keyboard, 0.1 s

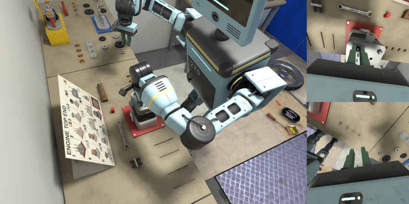R -97 638 863, 1 100 0, -93 1 37, 21. L -6 711 510, 0 100 1, -35 -1 94, 12. Base. Camera 920, 7 81 59, 100 -8 0

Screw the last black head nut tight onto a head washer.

L> e12 x12
